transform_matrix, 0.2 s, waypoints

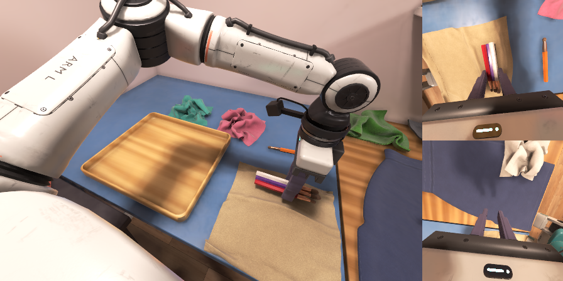R 476 -229 111, 0 0 -100, -99 -12 0, 30. L 439 9 32, 0 0 -100, 99 13 0, 33. Base. Head 32 42. Camera 141 44 397, 63 39 -67, 53 -85 0
right matrix: 0.122 -0.992 -0.003 0.476 -0.992 -0.122 0.000 -0.229 0.000 0.003 -1.000 0.111; gripper: 0.030
left matrix: -0.128 0.992 0.000 0.439 0.992 0.128 0.002 0.009 0.002 0.000 -1.000 0.032; gripper: 0.033
base: 0.000 0.000 0.000
head: 0.558 0.733

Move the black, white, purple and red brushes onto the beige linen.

right matrix: 0.122 -0.992 -0.003 0.476 -0.992 -0.122 -0.001 -0.229 0.000 0.003 -1.000 0.111
left matrix: -0.122 0.992 0.000 0.419 0.992 0.122 0.001 0.008 0.001 0.000 -1.000 0.031; gripper: 0.031
head: 0.561 0.733
